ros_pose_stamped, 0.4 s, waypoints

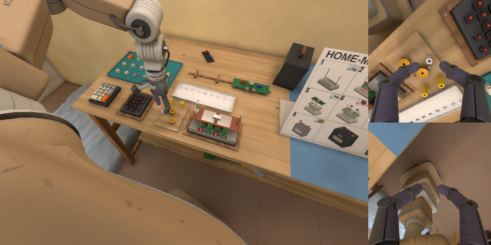R 302 -267 222, 0 0 -100, -50 -86 0, 25, tips 0 -21 146, 0 21 147. L 356 338 56, -1 0 -100, 34 94 -1, 34, tips 0 25 146, 0 -25 146. Base. Head 35 56. Camera 83 42 522, 46 32 -83, 57 -82 0
right_pose: {position: {x: 0.3022, y: -0.2667, z: 0.2217}, orientation: {x: -0.965, y: 0.261, z: -0.002, w: 0.000}}
right_gripper: {position: 0.0253}
right_thumb: {thumb_x: 0.0000, thumb_y: -0.0209, thumb_z: 0.1459}
right_index: {index_x: 0.0000, index_y: 0.0210, index_z: 0.1470}
left_pose: {position: {x: 0.3557, y: 0.3377, z: 0.0557}, orientation: {x: -0.174, y: -0.985, z: 0.003, w: 0.005}}
left_gripper: {position: 0.0338}
left_thumb: {thumb_x: 0.0000, thumb_y: 0.0255, thumb_z: 0.1457}
left_index: {index_x: 0.0000, index_y: -0.0249, index_z: 0.1462}
base: {forward: 0.0000, left: 0.0000, turn_left: 0.000}
head: {pan: 0.608, tilt: 0.970}

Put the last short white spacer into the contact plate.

right_pose: {position: {x: 0.3018, y: -0.2668, z: 0.2220}, orientation: {x: -0.965, y: 0.261, z: 0.000, w: 0.001}}
right_gripper: {position: 0.0249}
right_thumb: {thumb_x: 0.0000, thumb_y: -0.0207, thumb_z: 0.1459}
right_index: {index_x: 0.0000, index_y: 0.0211, index_z: 0.1470}
left_pose: {position: {x: 0.3561, y: 0.3380, z: 0.0509}, orientation: {x: -0.175, y: -0.985, z: 0.001, w: 0.004}}
left_gripper: {position: 0.0343}
left_thumb: {thumb_x: 0.0000, thumb_y: 0.0258, thumb_z: 0.1457}
base: {forward: -0.0004, left: -0.0001, turn_left: 0.000}
